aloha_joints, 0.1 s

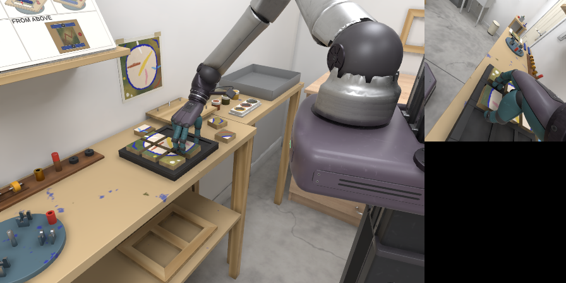R joints 61 71 31 85 9 49 -125, 465 -186 909, 2 7 -100, 28 96 8, 61, tips 14 8 125, 24 84 125, 6 85 125, -10 42 58, -22 41 53. Torso joints 847. Base. Camera 153 585 1385, 25 -84 -49, -95 -30 2
[1.059, 1.234, 0.541, 1.478, 0.159, 0.861, -2.182, 0.63, 0.014, 0.008, 0.125, 0.024, 0.084, 0.125, 0.006, 0.085, 0.125, -0.010, 0.042, 0.058, -0.022, 0.041, 0.053, 0.847, 0.000, 0.000, 0.000]

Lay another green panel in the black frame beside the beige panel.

[1.089, 1.272, 0.571, 1.448, 0.178, 0.916, -2.213, 0.64, 0.015, 0.008, 0.125, 0.024, 0.084, 0.125, 0.006, 0.085, 0.125, -0.010, 0.041, 0.062, -0.022, 0.040, 0.057, 0.847, 0.000, 0.000, 0.000]
